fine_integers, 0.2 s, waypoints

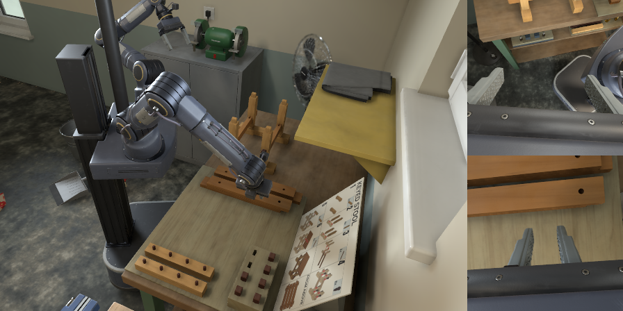R 468 -388 128, 22 42 -88, 88 -47 0, 31. L 190 382 376, 43 -44 -79, -71 -70 0, 110. Base. Camera 265 -1165 928, 11 77 -62, 99 -10 5
46827,-38834,12781,-24200,-14554,-6095,3097,19014,38185,37591,25444,-10594,8735,10974,0,0,0

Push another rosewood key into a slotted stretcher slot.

48226,-44327,12431,-24245,-14550,-6101,3097,19025,38174,37590,25449,-10593,8726,10974,0,-1,0
